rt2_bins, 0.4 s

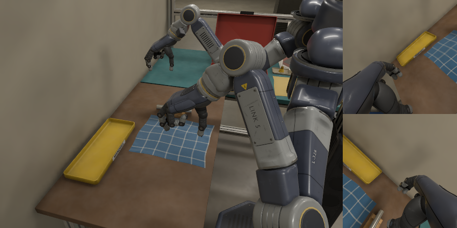R 589 -80 1099, 0 -1 -100, 96 27 -1, 70, tips 15 4 125, 24 88 126, 6 90 125, -10 40 66, -21 39 60. L 353 309 1131, -1 0 -100, -100 -1 1, 70, tips 15 -5 125, 24 -88 126, 6 -90 125, -10 -40 66, -21 -39 60. Base. Camera 207 768 1508, 30 -76 -57, -93 -37 0

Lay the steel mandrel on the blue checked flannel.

0 111 109 82 129 128 216 109 128 129 128 128 125 128 128 125 128 128 128 127 128 128 127 123 120 86 128 127 133 156 128 119 128 128 134 128 128 139 128 128 128 128 128 128 128 128 128 128
